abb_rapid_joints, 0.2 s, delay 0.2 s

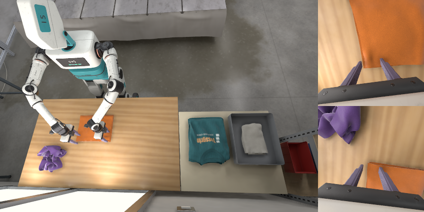R joints 93 6 -126 52 -70 59 134, 617 -96 29, 13 0 -99, -99 4 -13, 60. L joints 92 19 -118 65 -82 60 -46, 598 150 28, 13 0 -99, -99 3 -13, 70. Torso joints 379. Base. Camera 844 684 1316, -36 -8 -93, 0 100 -8
T_ROB_R: MoveAbsJ [93.0,5.8,-126.1,52.4,-69.7,58.8,134.5], vmax, fine, tool0;
T_ROB_R: g_MoveTo 59.7;
T_ROB_L: MoveAbsJ [91.7,19.0,-118.0,65.4,-82.2,60.4,-46.1], vmax, fine, tool0;
T_ROB_L: g_MoveTo 69.8;
Set_torso [378.9];
Set_base [0.0,0.0,0.0];

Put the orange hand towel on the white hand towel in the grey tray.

T_ROB_R: MoveAbsJ [99.3,8.5,-126.2,60.3,-71.7,58.3,134.6], vmax, fine, tool0;
T_ROB_L: MoveAbsJ [97.4,20.4,-119.0,69.7,-81.4,60.6,-39.7], vmax, fine, tool0;
